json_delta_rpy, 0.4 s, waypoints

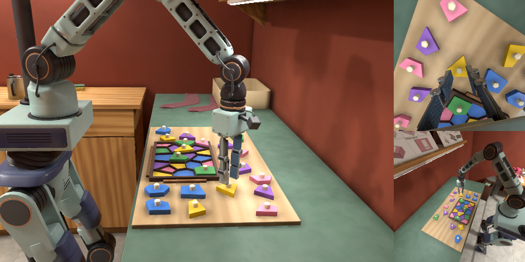R 530 -170 67, 0 0 -100, -71 -71 0, 34. Base. Camera 386 -1007 477, 6 94 -32, 100 -6 2

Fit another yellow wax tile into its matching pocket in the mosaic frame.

{"arm": {"position": {"x": 0.3, "y": 0.5, "z": -17.1}, "grip": 0.06}}
